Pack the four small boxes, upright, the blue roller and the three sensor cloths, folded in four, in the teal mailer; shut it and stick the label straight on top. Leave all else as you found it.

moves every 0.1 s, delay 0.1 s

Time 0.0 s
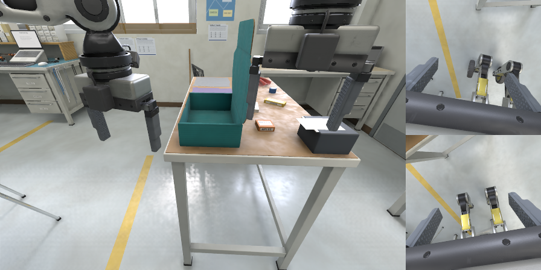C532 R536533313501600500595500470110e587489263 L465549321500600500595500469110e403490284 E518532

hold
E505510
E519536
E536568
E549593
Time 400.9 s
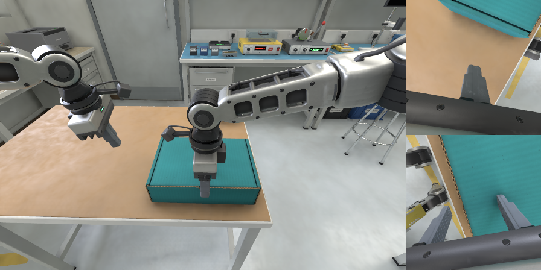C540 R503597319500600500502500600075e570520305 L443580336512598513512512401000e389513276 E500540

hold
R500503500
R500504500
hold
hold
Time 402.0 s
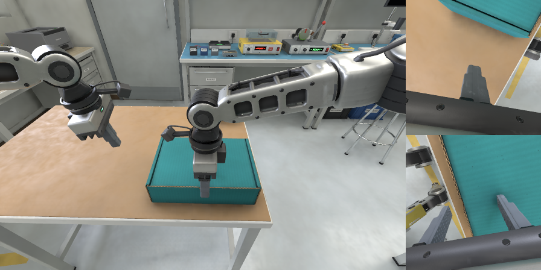C540 R503596319500600500502500600075e570520305 L443580336512598513512512401000e389513276 E500540

R500491500
R500493500
R500495500
R500497500
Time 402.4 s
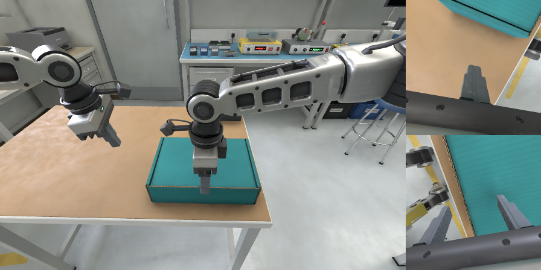C540 R503593319500600500502500600075e571518304 L443580336512598513512512401000e389513276 E500540

hold
hold
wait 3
R500500501
hold
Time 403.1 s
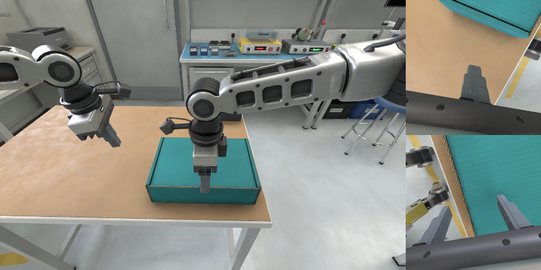C540 R503592319500600500502500600075e571517304 L443580336512598513512512401000e389513276 E500540

hold
hold
R502495506503500500495
R505488514506500500500
R509480521509500500495e507484495
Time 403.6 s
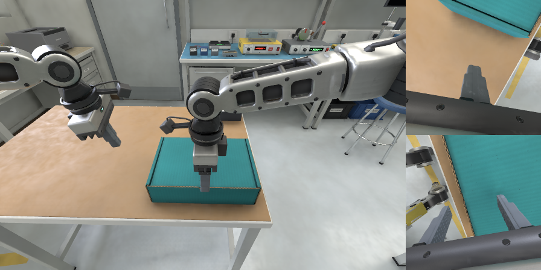C540 R503591319500600500502500600075e571517304 L443580336512598513512512401000e389513276 E500540

R512476527512500500500e509481493
R514479532514500500495e510485493 L500500500
R516485536514500499500
R517492540515500499495
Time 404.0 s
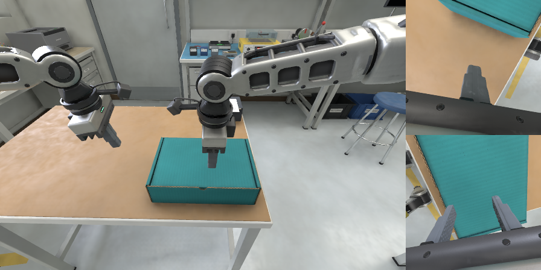C540 R508582331500598519502481598060e575510301 L443581336512598513512512401000e389513276 E500540

R518497543516500500500
R519499544516500500495
R519498544516500500500e507501498
R519498544516500500495
